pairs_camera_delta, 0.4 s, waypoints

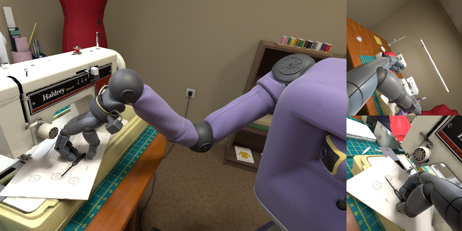R -217 91 481, -14 87 48, -99 -10 -10, 22, tips 16 21 105, 26 59 106, 7 59 106. L 166 -41 41, -48 -62 63, 88 -31 37, 83, tips 17 11 104, 26 -92 107, 7 -92 107. Camera 447, 14 -87 -47

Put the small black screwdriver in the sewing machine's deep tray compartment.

R: position x=+3 y=+5 z=-9 rotation rx=-0.8 ry=+5.6 rz=+2.9 grip=-1 thumb thumb_x=+0 thumb_y=+0 thumb_z=+0 index index_x=+0 index_y=+0 index_z=+0 middle middle_x=+0 middle_y=+0 middle_z=+0 | L: position x=+0 y=+0 z=+0 rotation rx=+0.0 ry=+0.0 rz=+0.0
